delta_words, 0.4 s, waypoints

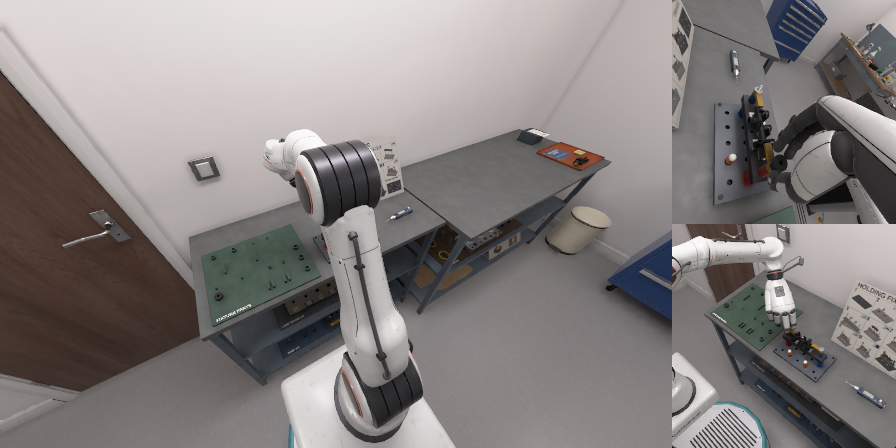R -34 579 607, -1 100 -2, 99 0 -13, 30, tips 21 41 177, 34 92 178, 9 92 177, -14 59 85, -32 57 77. Base. Head -28 45. Camera 745, 0 70 71, 100 0 0

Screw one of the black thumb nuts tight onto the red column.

R left 1 up 1 near 1 tipaway 1 ccw 47t500500500i500500500m500499500r500499509l501499507 B500500500 E500500
